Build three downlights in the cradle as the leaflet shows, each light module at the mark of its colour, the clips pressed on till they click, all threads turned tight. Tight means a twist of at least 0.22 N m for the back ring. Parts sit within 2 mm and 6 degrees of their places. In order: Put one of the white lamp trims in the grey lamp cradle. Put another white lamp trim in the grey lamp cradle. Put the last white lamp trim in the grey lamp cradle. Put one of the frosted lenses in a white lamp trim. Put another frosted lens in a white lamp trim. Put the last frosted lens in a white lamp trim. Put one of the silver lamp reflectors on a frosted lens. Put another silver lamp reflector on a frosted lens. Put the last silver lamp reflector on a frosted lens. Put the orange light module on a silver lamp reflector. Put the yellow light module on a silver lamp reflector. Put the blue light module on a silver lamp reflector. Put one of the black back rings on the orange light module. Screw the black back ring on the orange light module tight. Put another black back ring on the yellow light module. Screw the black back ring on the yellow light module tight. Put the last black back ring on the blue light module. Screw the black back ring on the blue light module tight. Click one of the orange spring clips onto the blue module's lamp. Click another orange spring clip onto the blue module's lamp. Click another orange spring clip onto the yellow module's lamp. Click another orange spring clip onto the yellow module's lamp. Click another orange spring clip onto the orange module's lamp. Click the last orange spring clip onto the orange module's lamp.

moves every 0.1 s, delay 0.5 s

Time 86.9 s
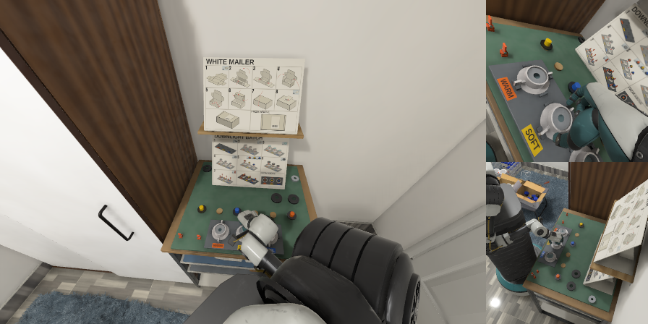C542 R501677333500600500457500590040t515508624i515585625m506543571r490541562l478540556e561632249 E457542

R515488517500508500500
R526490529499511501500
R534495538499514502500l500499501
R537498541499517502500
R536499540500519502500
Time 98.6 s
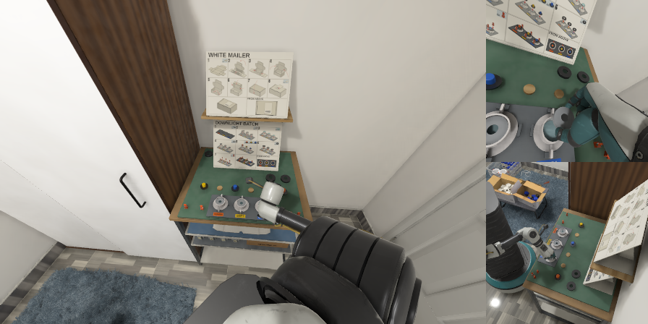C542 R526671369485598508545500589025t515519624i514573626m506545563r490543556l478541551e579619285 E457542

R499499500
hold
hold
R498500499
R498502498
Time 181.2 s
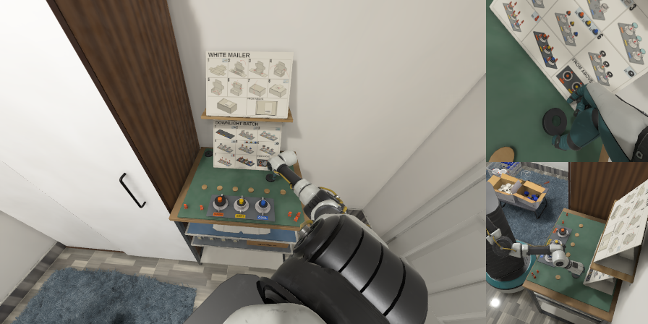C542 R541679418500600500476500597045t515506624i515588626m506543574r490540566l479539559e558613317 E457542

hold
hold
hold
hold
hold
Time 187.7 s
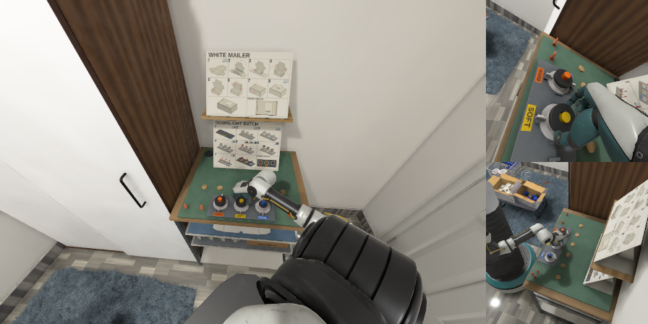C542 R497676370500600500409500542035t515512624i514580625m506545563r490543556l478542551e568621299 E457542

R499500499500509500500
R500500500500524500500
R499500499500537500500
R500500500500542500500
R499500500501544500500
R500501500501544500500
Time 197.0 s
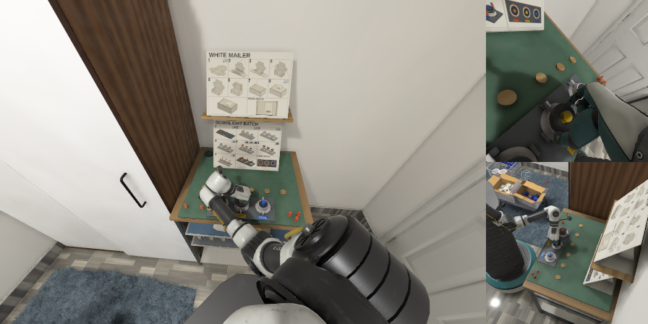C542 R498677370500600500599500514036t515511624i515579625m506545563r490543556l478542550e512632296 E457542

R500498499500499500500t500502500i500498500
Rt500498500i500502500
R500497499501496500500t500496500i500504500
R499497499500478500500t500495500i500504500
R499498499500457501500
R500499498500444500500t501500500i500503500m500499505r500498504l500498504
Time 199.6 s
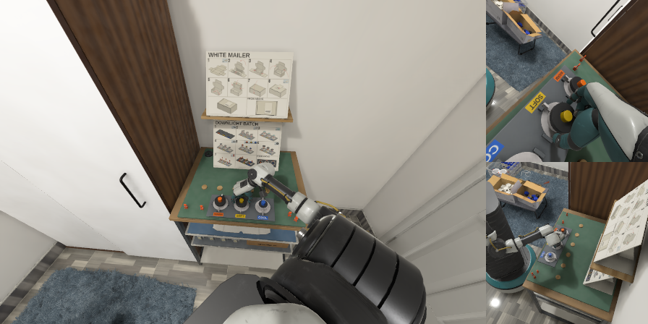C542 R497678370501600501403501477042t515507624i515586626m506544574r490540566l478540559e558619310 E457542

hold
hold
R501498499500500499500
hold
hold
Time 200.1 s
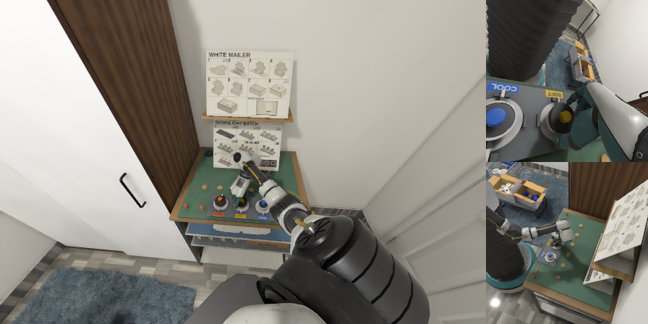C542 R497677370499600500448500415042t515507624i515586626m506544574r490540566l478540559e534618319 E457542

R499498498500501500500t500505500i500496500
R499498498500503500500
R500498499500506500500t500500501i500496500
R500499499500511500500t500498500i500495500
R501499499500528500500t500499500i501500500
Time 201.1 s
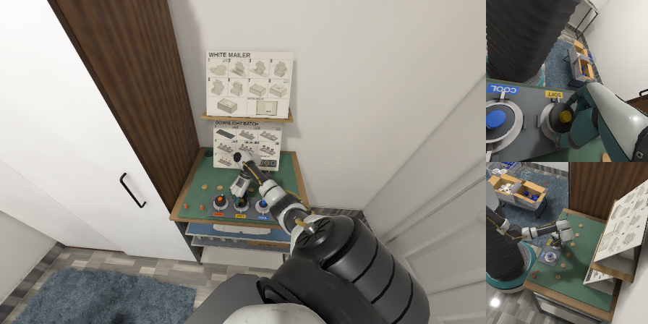C542 R497677370500600500433500425039t515509625i515581626m506544574r490540566l478540559e539619318 E457542

R499498499501548501500m500500497r500500497l500500498
R499498499501547500500m500500497r500500497l500500498
R499499499501547500500m500500497r500500497l500500498
R499499500501549500500
R499499500501550500500m500500497r500501498l500501498
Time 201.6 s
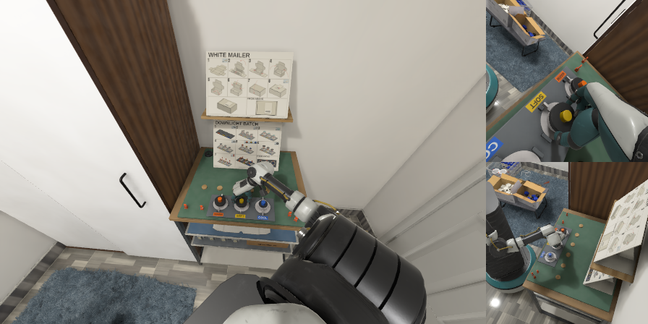C542 R497678370501600499400501507035t514512624i515581625m506544570r490540562l479540556e564619305 E457542

R499498500501552500500
R499498501500555499500
R499499501500558499500t502515498m500501498r499501499l500501499
R499499500500559499500
R499499499501559499500
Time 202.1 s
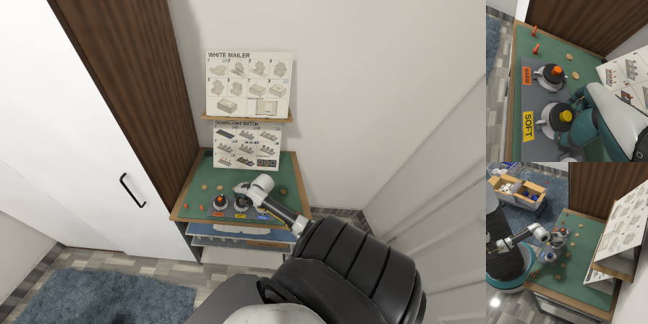C542 R497678370500600499437500578035t514512625i515580625m506544566r491540558l479540553e563628289 E457542

R499498499501558498500r500502499
R499498499500559498500
R499498499500559499500
R499498499500559499500
R499498499500557499500
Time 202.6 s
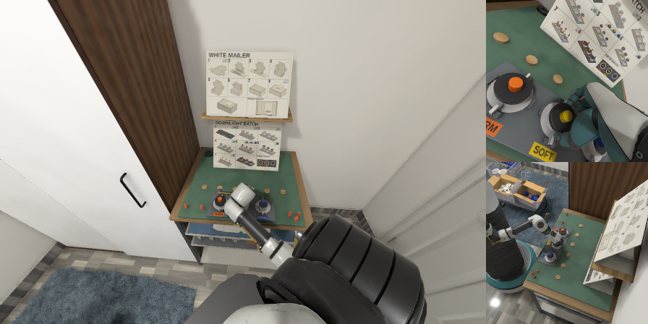C542 R498678371499600499527501596036t514512624i515580625m506545563r490541557l478542552e537638280 E457542

R500498499499540499500
R500497499499519499500
hold
R500498499500501500500
hold
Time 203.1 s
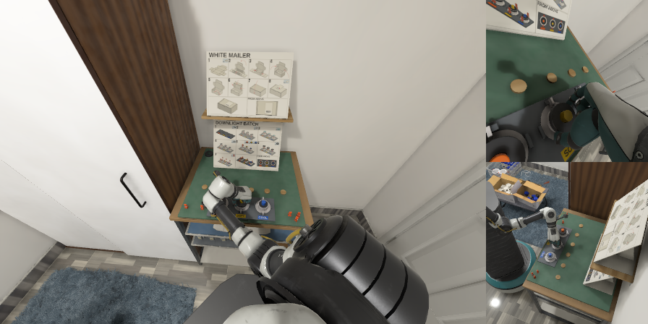C542 R498678370499600500595501531036t514512624i515580625m506545563r490543556l478542551e514634293 E457542

hold
Rt502509499i501491499
R500498499500499500500t500502500i500498500
R500496499t500498500i500502500
R500495499500496500500t500496500i500504500
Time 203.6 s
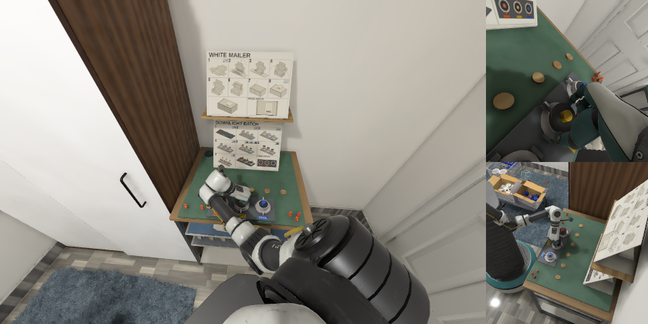C542 R498678370500600500599500514036t514511624i515580625m506545563r490543556l478542551e512632296 E457542

R500496499500478500500t500496500i500504500
R499498499500457500500
R500499498501444500500t501499500m500499505r500500503l500499501
R500498499501442500500t501501500i500501500m500499506r500499504l501498506
R500499499501442500500m500500506r500498507l500499504
R499499500500441500500m500500506l500499502
R499499500500440500500m500500505r500500503l500500502
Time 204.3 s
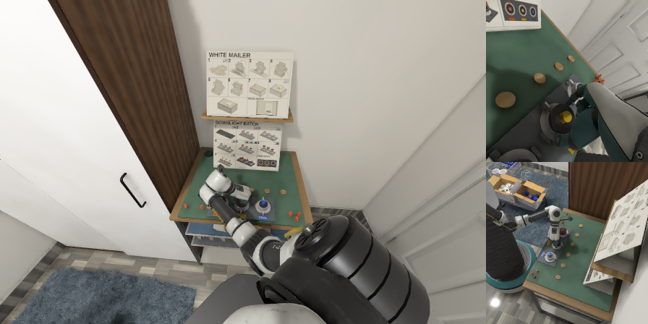C542 R498677370500600499594501533043t514507624i515585625m506545563r490543556l478542551e516635290 E457542

R498498500500441501500r500500502
R498498499500443501500m500500502r500500502
R498498499500444501500l500500502
R499499499500446501500r500499501
R499499499500448501500
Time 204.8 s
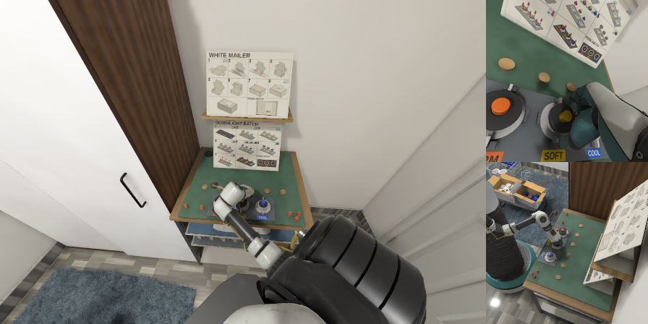C542 R498677371501600499523501597042t515508624i515586625m506544571r490541563l478540556e540638281 E457542

R499499499499451501500l501500501
R498498499499453501500
R499498499499453501500
R499498499499452501500
R499498500499452501500
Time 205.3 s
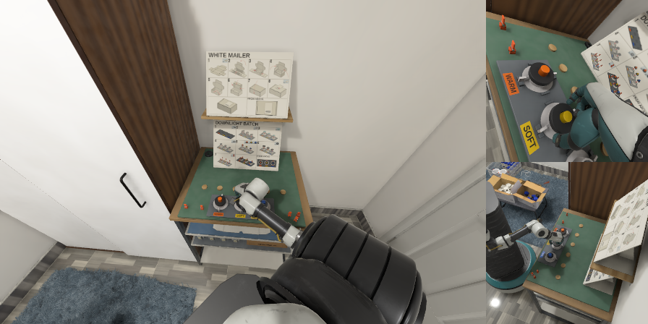C542 R497677370501600501428501569042t515508624i515586625m506544574r490540566l478540559e564627291 E457542

R499497499499449500500
R499498499499445500500
R499498498499442500500
R499498498499441500500
R499497497499454499500
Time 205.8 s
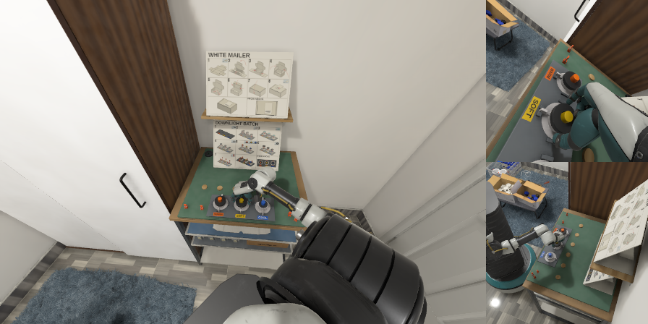C542 R497678370501600501400500503042t515508624i515586625m506544574r490540566l479540560e563619307 E457542

R498496497498476499500
R500497498
hold
hold
hold
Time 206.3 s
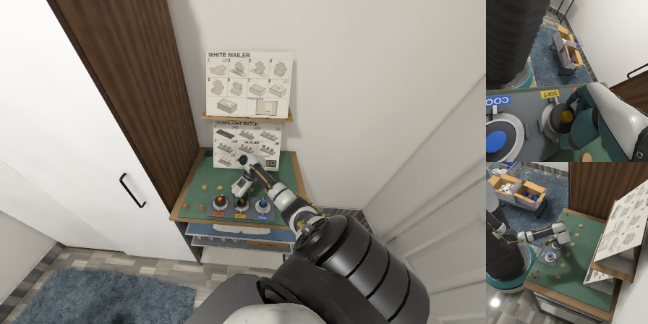C542 R497678370499600501439500421042t515508624i515586625m506544574r490540566l479540560e536619318 E457542

Rt500501500i500499500
R500498499501501500500t500505500i500495500
R500498499501502500500
R500498498500505500500t500499500i500495500
R500498498500511500500t500499500i500499500
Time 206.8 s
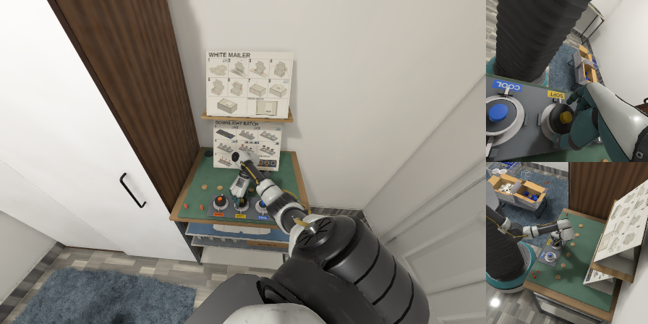C542 R497677370500600499449499414042t515507624i515586625m506544574r490540566l479540560e532618319 E457542

R500499499500528500500t500506500i500495500m500500499l500500499
R500499500501545500500t501513499i501489499m500500497r500500497l500500497
R501499499500555500500t501516499i501486498
R501498498500557500500t501513499i501486498m500500497r500500497l501500497
R500498499500555501500t502515499i501484498m500500497r500500497
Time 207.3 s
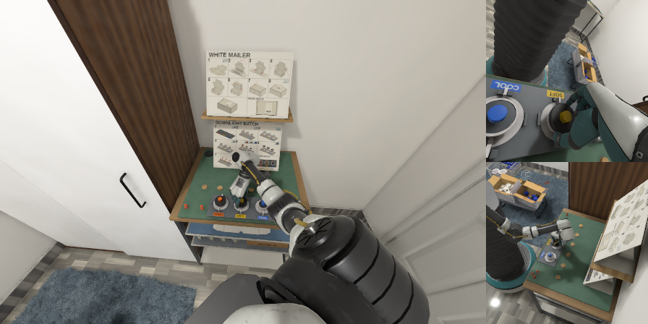C542 R497677370500600500445500417039t515509624i515581625m506544574r490540566l479540560e535619319 E457542

R499498499501551501500m500500497r500500497l501501498
R499499499501548501500m500500497r500500497l500500498
R499499499501547500500i501485498m500500497r500500497l500500498
R499499499500547500500
R499499500501548500500m500500497r500501498l500501498
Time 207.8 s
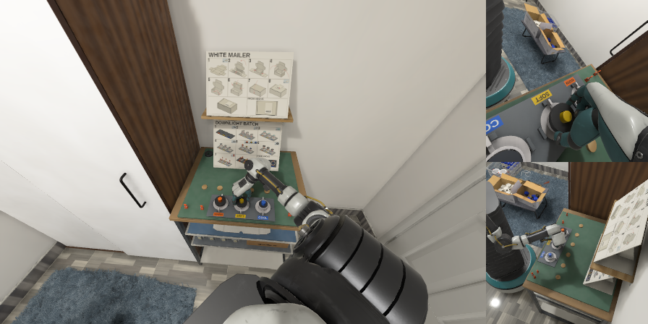C542 R497678370501600500402501482035t514512624i515580625m506544571r490540562l479540556e561619308 E457542

R499499500501550500500
R500499500501553499500
R500499500501556499500m500501498r499501499l500501499
R500499500501558499500
R499499500500558499500
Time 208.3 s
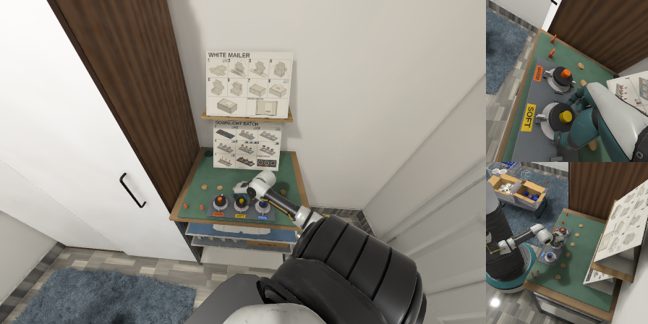C542 R497678370500600499419501559035t514512624i515580625m506544566r490540558l479540553e565625293 E457542

R499499500500559499500r500502499
R499499500500559499500
R500499500500559499500
R500499499500558498500
R499499499500558498500
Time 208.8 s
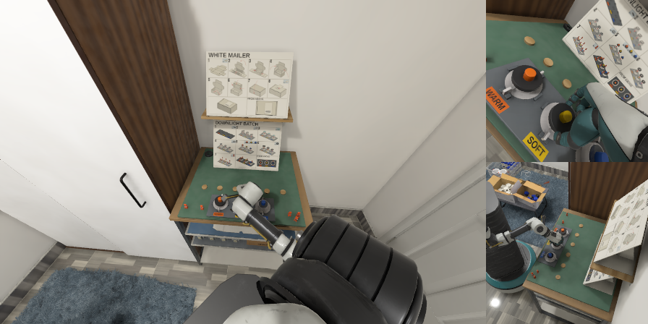C542 R498678371499600499507501600036t515512624i515580625m506545563r490541557l478542551e542637280 E457542

R499499499500557499500
R500498499500541499500
R500498499499520499500
hold
hold
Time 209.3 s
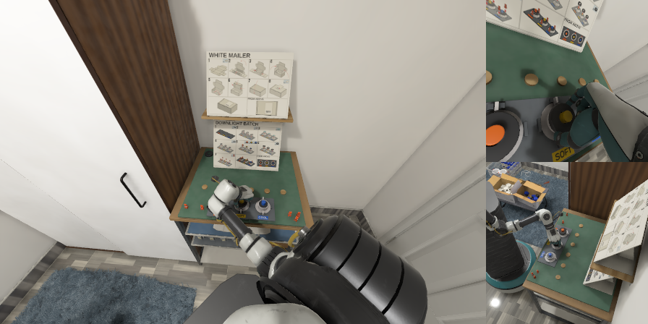C542 R498678371499600500582501557036t514511624i515579625m506545563r490543556l478542551e518636289 E457542

hold
hold
hold
R500499498
hold
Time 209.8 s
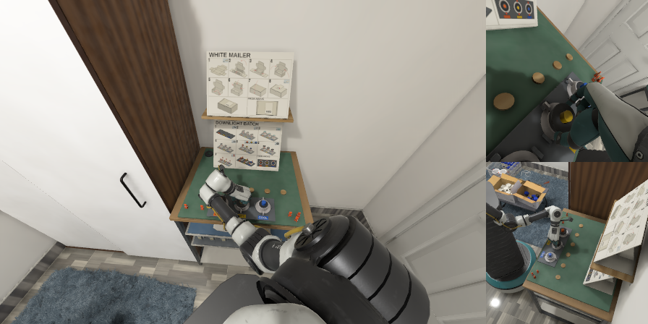C542 R498678370500600500599500514036t514511624i515579625m506545563r490543556l478542551e512632296 E457542

hold
Rt502513499i501488499
R500498499t500506500i500495500
R500497499t500499500i500501500
R500496499500496500500t500497500i500503500
R500496499501477500500t500495500i500504500
R500497499501457500500
R500498498500445500500t500499500i500503500m500499503r500499502l500499502
R500498499500442500500m500499506r500499504l501498503
R500498500501441500500m500500506r500497505l501498505
R499498500501441500500m500500506r500499506l500499504
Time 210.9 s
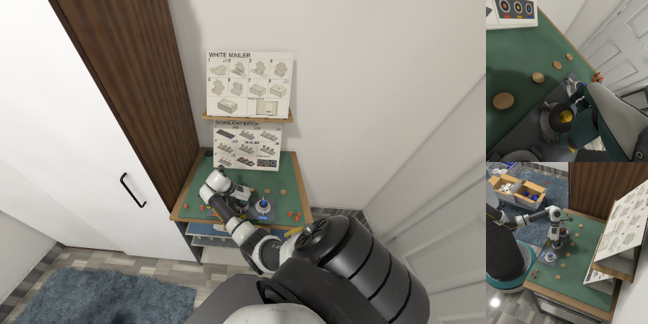C542 R498677370500600500597500525041t515508625i515583625m506545563r490543556l478542551e514633294 E457542

R499498500500442501500m500500505
R498499500500442501500m500499504r500501503l500500502
R498499499500443501500m500500503r500500502
R498498499500443501500r500500502l500500502
R498498499500446501500
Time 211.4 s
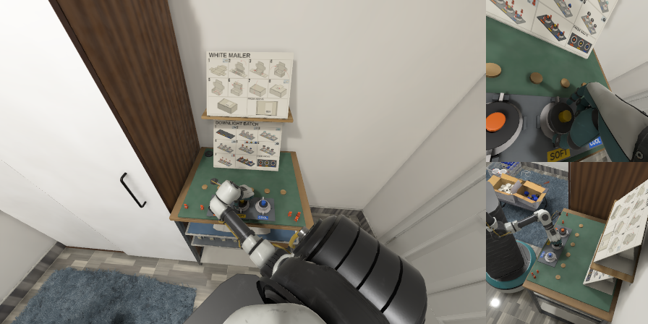C542 R498677371501600500542500591043t515507625i515585625m506544569r490540561l479540555e534638281 E457542

R499498499500449501500l501500501
R499499499499451501500
R499498500499452501500
R498498500499453501500
R499498500499453501500
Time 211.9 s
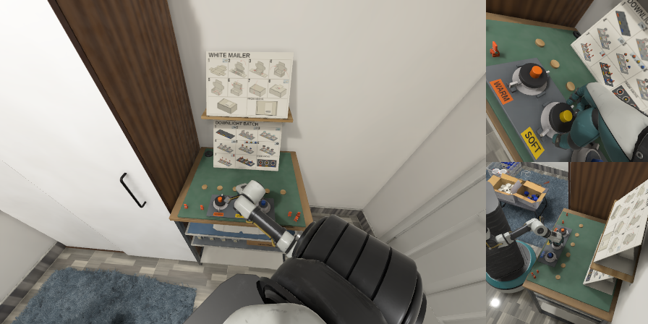C542 R497677370501600500441500581043t515507625i515586625m506544574r490541566l478540559e561629288 E457542

R499498500499452501500
R499497499499449500500
R498497498499445500500
R499497498499442500500
R499498499499441500500
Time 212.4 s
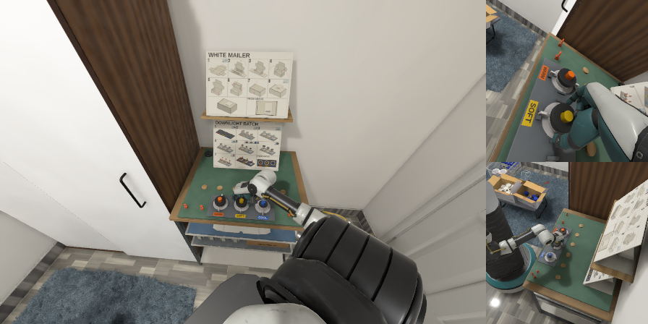C542 R497678370501600501402501519043t515507625i515586625m506544574r490541566l479540559e566619304 E457542

R499497498499454500500
R498497497499476499500
R501497498499493499500
hold
hold
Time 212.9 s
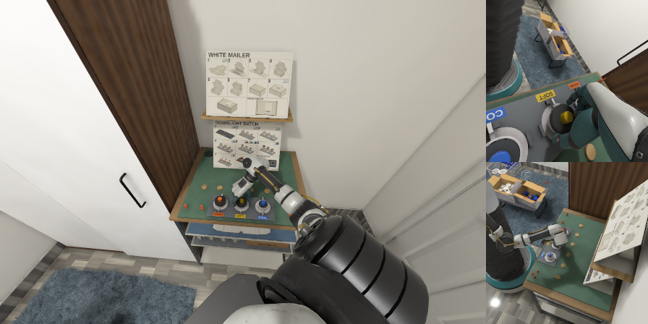C542 R498678370500600501425500434043t515507625i515586625m506544574r490541566l479540559e541619317 E457542

R500498499500501499500t500504500i500495500
R499498499500503499500
R499498499501506500500i500495500
R500499498501511500500t500498500i500495500
R500499498500528500500t500502500i500497500
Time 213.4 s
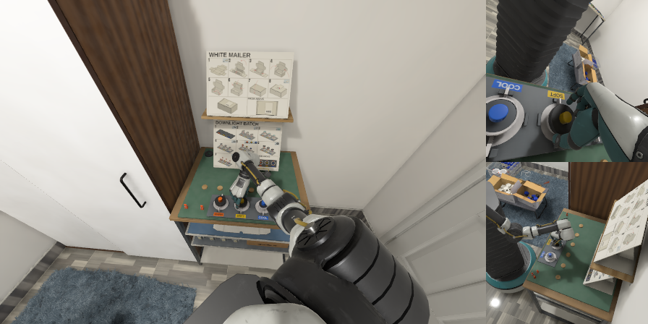C542 R498677370500600500449499414043t515507625i515586625m506544574r490541566l479540559e533618319 E457542

R500499499500545500500t501508500i501492500m500500498r500500498l500500499
R501498500500555500500t501514499i501488498m500500497r500500497l500500497
R501498499500557500500t501514499i501486498m500500497
R500498499500555501500t501514499i501484498m500500497r500500497l501500498
R499499499501551501500t502514499m500500497r500500497l501501498
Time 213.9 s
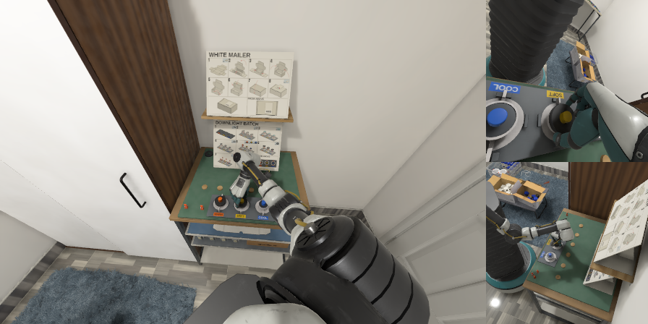C542 R498678370500600500433500425039t515508625i515580625m506544574r490541566l479540559e540619317 E457542

R499499499501548500500m500500497l501501498
R500499499501548500500m500500497r500500497l500500498
R500499499501547500500m500500497l500500498
R500499500501548500500m500500497r500501497l500500498
R500499500500550500500
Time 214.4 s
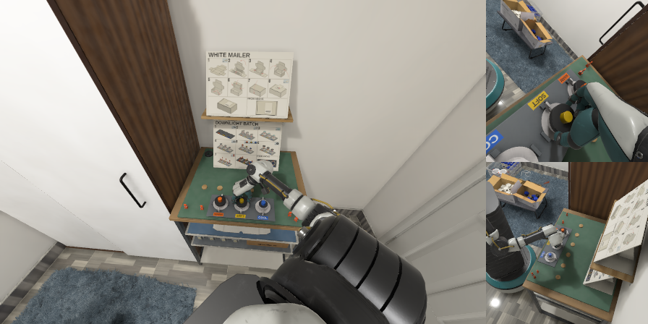C542 R497677370500600499400500499036t514511625i515580625m506544570r490541562l479540556e565619305 E457542

R500499500500553499500m500500497r499501498l500501498
R500500500501555499500
R500500499501558499500
R501500499500559499500m500501499r500501499
R501500499500558499500
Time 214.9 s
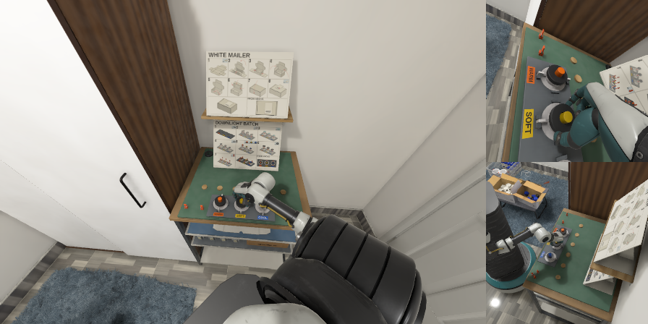C542 R497677370500600499430500572035t515511625i515580626m506544565r490541558l479540553e563628289 E457542

R500500499500558498500
R500499499500559498500
R500499499500558499500
R500499499500558499500
R500499498500556499500
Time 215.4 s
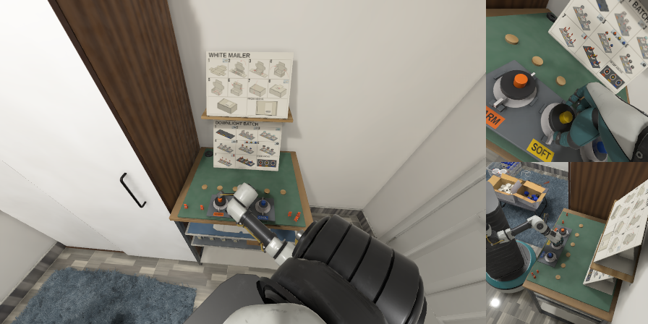C542 R498678371499600499517501598036t515511625i515579626m506545563r490542556l478541551e537638280 E457542

R500499498500540499500
hold
R500499499500504500500
hold
hold
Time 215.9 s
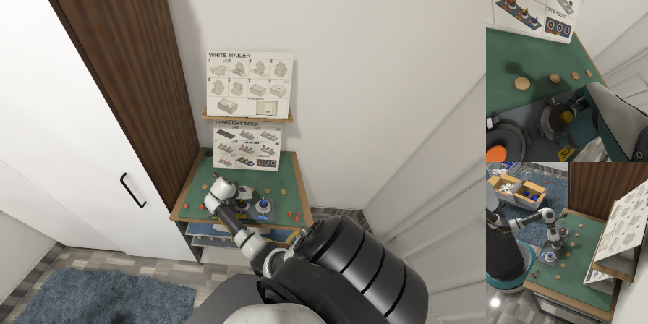C542 R498678370500600500595500530036t515511625i515579626m506545562r490542556l478541551e514634293 E457542

Rt500509499i501491499
R500498499500499500500t500501500i500498500
R500497499t500498500i500502500
R499496499500496500500t500496500i500504500
R499496499500481500500t500496500i500504500
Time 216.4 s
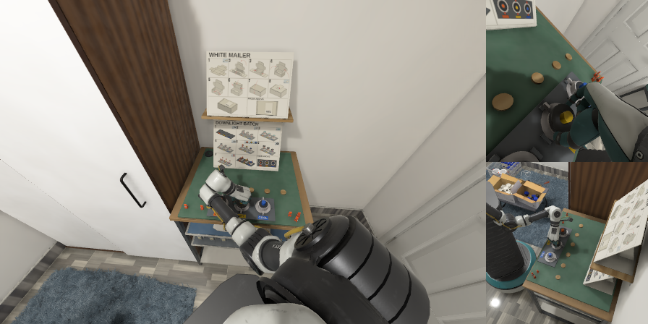C542 R498678370500600500599500514036t515511625i515579626m506545562r490542556l478541551e512632296 E457542

R499497499500463500500t500498500i500505500m500500501r500500501l500500501
R500498499500452500500t500501500i500503500m500499505r500500503l500499503
R500498499501449500500t500501500m500498507r500499503
R500498499501449500500t500501500m500498508r500498507l501498505
R500499499501449500500m500500506r500499505l500500503
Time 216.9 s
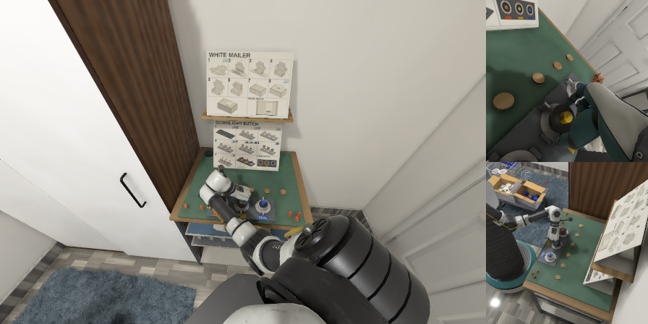C542 R498677370499600500597501523042t515507625i515583626m506545562r490542556l478541551e513633294 E457542

R499499500500450500500m500501504l500500503
R499499500500450500500r500500502l500500502
R499499499500449500500m500500501r500500502
R499499499500450501500m500500501l500500501
R499499499500450501500r500500501l501500501
